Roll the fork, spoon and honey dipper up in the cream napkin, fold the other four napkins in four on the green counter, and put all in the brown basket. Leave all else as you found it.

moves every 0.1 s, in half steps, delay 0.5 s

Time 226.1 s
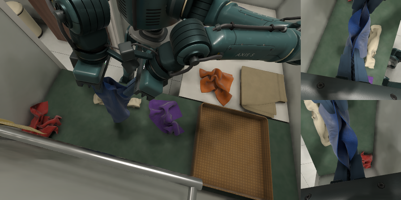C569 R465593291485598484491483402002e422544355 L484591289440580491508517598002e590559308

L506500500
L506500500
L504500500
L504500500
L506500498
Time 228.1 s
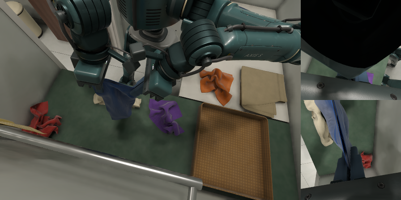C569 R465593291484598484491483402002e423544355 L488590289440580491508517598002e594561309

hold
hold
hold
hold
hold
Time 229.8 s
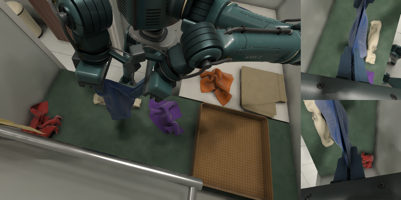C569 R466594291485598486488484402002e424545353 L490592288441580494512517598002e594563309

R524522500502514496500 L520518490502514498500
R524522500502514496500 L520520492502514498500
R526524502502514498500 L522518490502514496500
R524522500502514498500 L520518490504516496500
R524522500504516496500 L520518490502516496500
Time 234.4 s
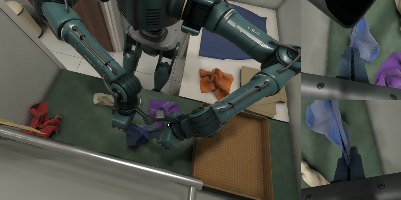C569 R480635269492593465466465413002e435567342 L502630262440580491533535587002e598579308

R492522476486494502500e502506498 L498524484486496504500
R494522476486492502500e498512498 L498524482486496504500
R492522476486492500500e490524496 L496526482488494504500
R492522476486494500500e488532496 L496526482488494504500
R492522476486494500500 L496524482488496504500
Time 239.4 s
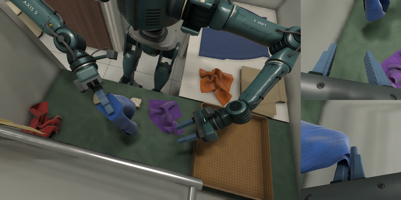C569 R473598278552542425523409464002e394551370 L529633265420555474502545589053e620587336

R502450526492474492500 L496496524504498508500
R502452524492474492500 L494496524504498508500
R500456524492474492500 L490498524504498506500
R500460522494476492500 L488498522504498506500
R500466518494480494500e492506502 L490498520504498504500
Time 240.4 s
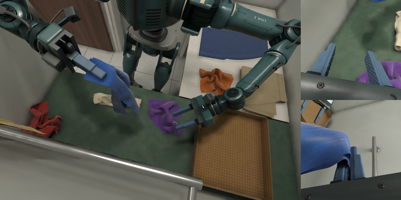C569 R473572291586523454520403489002e396537382 L527631277416547474493538592053e624588344

hold
hold
hold
hold
hold
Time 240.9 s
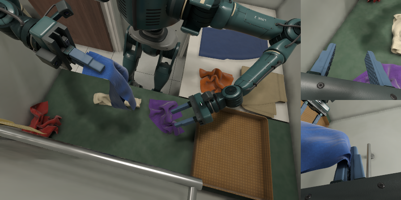C569 R473570292588520458518402491002e394539381 L526631278415546474492537593053e624588345

hold
hold
hold
hold
hold
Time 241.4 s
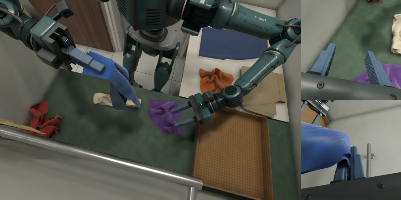C569 R473570292588520458518402491002e394539381 L526631278415546474492537593053e624588345

hold
hold
hold
hold
hold
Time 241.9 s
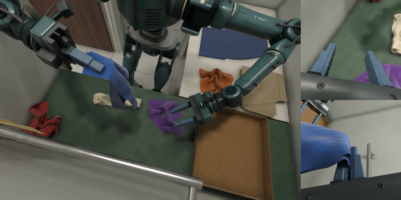C569 R473570292588520458518402491002e394539381 L526631278415546474492537593053e624588345

hold
hold
hold
hold
hold
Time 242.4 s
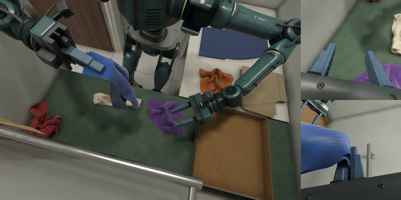C569 R473570292588521458518402491002e394539381 L526631278415546474492537593053e624588345

hold
L502500502498506496503
L504500506498512494506
L506502512498520490500
L508502514498524488500
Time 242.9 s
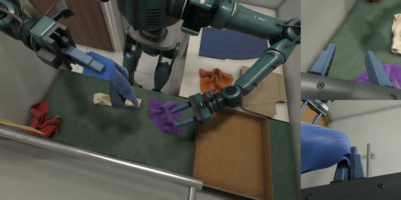C569 R473570292588521458518402491002e394539381 L526631278415546474492537593053e624588345

L510502516498528486500
L510504516498528486504
L510504516498528488500
L512504516498528488500
L512504516498526486500
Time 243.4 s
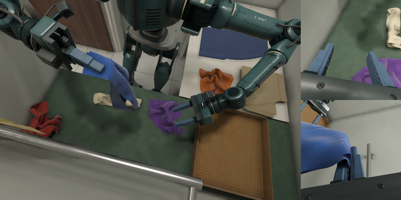C569 R473570292588521458518402491002e394539381 L527632281416552484507539592059e623588343

L512504516496526486505
L512504516496528486500
L512504516498528486500
L512502516498528486500
L514504516498528486504
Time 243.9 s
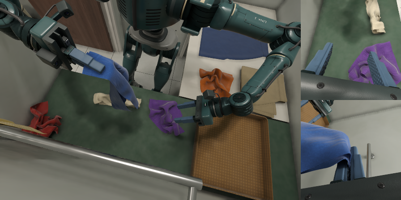C569 R473570292588521458518402491002e394539381 L530633285422562505535538586063e622587339

L514504516498526488500
L514502516498526488503
L514502516496528486500
L514504516496528486500
L516504516498528486500
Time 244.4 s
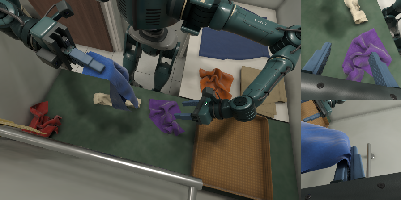C569 R473570292588520458518402491002e394539381 L534634289434572522561534572072e619586334

L516504514498528486504
L516504514498526486500
L514502516498526486500
Re500500500 L516502516498528486500e488488482
L516502514498528488504
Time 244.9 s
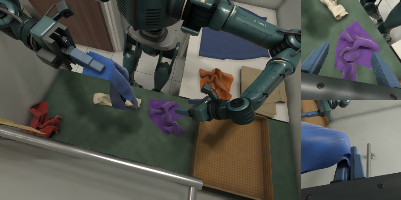C569 R473570292588520458518402491002e394539381 L538635294451580535581526553075e616585329

L518502514498528488500
L516504514498528486500
L516504514496528486500
L516504514496526486504
L518502514498526486500
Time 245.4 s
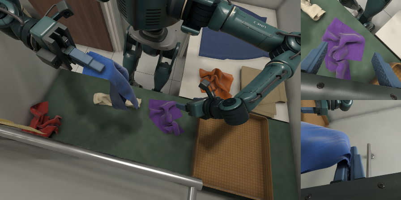C569 R473570292588520458518402491002e394539381 L542635298472586542594516530083e613583324

L518502512498528486500
L516502512498528488500
L516504514498526488504
L518504514498526486500
L518502512498528486500
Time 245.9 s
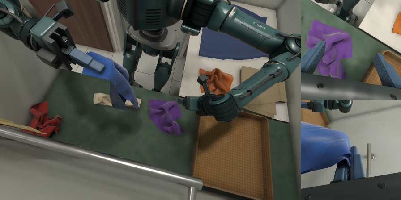C569 R473570292588521458518402491002e394539381 L547636302495589544600504504087e611582321

L516502512498528486500
L516504512498528486503
L518504512496528486500
L518502512496526488500
L516502512498526488500e492492492
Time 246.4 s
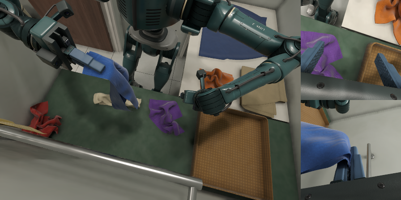C569 R473570292588521458518402491002e394539381 L551637305518590541597491478091e608582318

L516502512498528486504
R498500500 L516502512498528486500
L516502512498526486500
L514502510498524488500
L512502508498520490500
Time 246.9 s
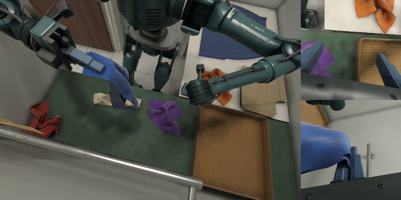C569 R473570292588521458519402491002e394539381 L556638308538587531587478455094e606581315

L510502506498516492500
L506502504500512496503
L504500502500506498500
hold
hold
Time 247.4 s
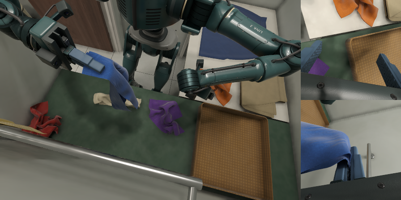C569 R473570292588521458518402491002e394539381 L560639311554582518570467437098e603581313

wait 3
L498500500502494502497
L496500498502486504494
L494498496504480506500
L492496494506474506497
L490496494506472508500
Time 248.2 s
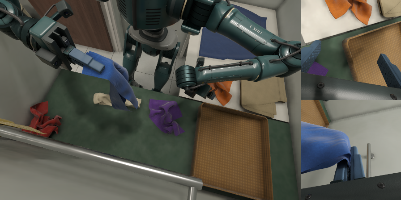C569 R473570292588520458518402491002e394539381 L561639312557581515566466433101e603581312

L490498494506472508496
L490496494506472508500
L488496494506472508497
L486496492506472508500
L484496492506472508497
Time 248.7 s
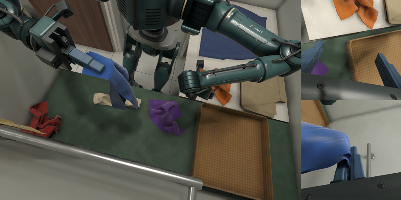C569 R473570292588521458518402491002e394539381 L559638311550583527578471444092e604581314

L484494492506472508500
L484494492506472508496
L484494490506472508500
L482494490506472506497
L480494490506472506500e504496504
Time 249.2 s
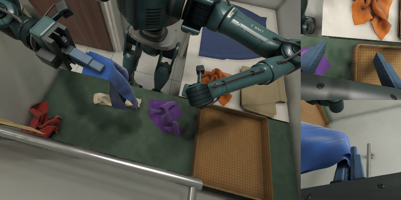C569 R473570292588521458518402491002e394539381 L556637309534584543592481466082e606582315

L480494490506472508496e506496506
L480494488504470508500e504496506
L480494488504472508497
L480492488506472508500
L478492488506472508497
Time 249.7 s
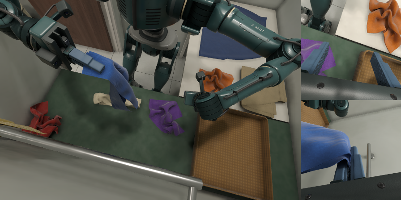C569 R473570292588521458518402491002e394539381 L551635306515583554599489490075e607582316

L478492488506472508500
L478492488506472508496
L478492488506472508500
L476492486506472508497
L476492486506472508500
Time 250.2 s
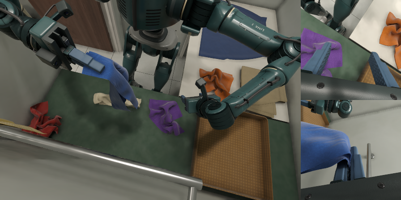C569 R473570292588520458518402491002e394539382 L546633303493580560598496517065e608582318

L476492484506472508496
L474492484506470508500
L470490486504472508497
L468490486504472508500
L466490486506472508496
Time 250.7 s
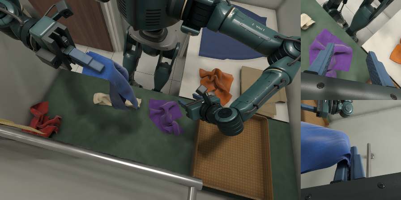C569 R473570292588521458518402491002e394539382 L539631300471575559591502542058e609583319

L464490486506472508500
L462490486506472508497
L458488484506472508500
L458488484506472508496
L456488484506470508500
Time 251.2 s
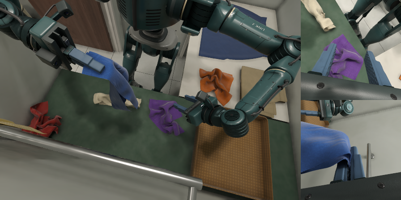C569 R473570292588520458518402491002e394539382 L531628295450569552576505565047e611584321

L454488484506470508497
L454488486504472508500
L452488486504472508496
L450488484506472510500e496492498
L450486484506472510497
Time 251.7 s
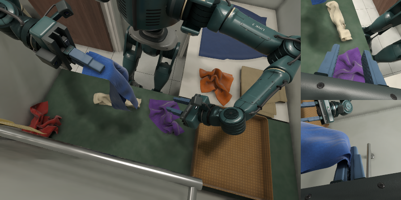C569 R473570292588521458518402491002e394539382 L520625291433562541555505583040e611584321

L450486482506472508500
L452488484506472508497
L454490486504474506500
L460490488504478506500
L470492490502484506500
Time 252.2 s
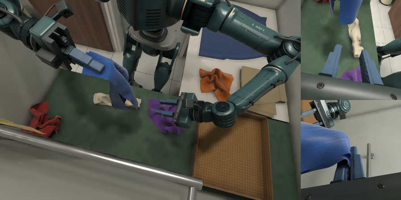C569 R473570292588521458519402491002e394539381 L507622287419554524531504595030e610583320

L480494492502488504500
hold
L498498500
L500500500
hold
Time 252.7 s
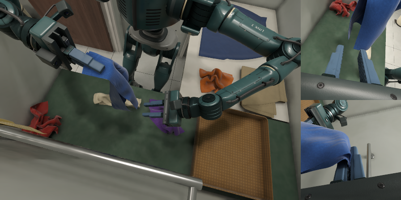C569 R473570292588520458518402491002e394539381 L495619283412548507508501600027e607582317

L500500498500500500497
L498502496500506498497
L494504494500512498500
L490506494500520498500
L488506492500526498497
L486506492500528498500
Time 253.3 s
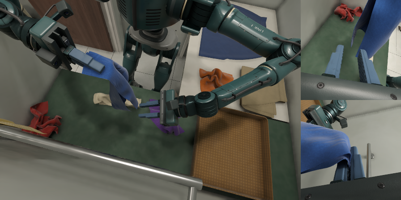C569 R473570292588520458518402491002e394539381 L493618283412547504504500600027e607582316

L486506496500528498500
L486508500498530498500
L486508502498528498497
L488510504500526498500e464516474
Re498502500 L488510506500522498500e468522480
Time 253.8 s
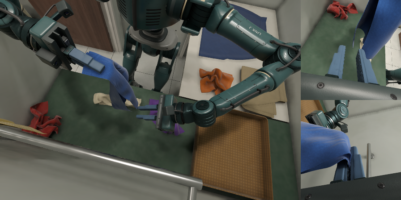C569 R473570292588521458518402491002e394539381 L491619281414548518520500598021e600583310

L486510506500512500500
L484510506500504500500
R500500500 L482512508
L480514510
L482512510
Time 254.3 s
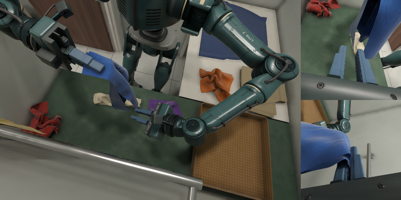C569 R473570292588521458518402491002e394539381 L487622281423550539545500589018e590586302

L484510510
L488508510
L492506506
hold
hold
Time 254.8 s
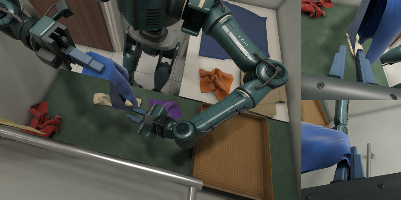C569 R473570292588521458518402491002e394539381 L482625283424550542548500588018e587588301

hold
L500500500500500500482
hold
hold
hold
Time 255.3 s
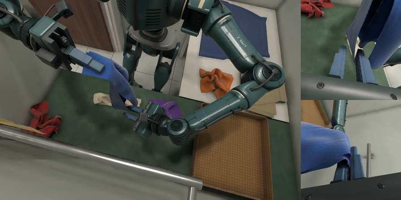C569 R473570292588521458518402491002e394539381 L480626285424550542548500588018e586589300

hold
hold
hold
hold
hold
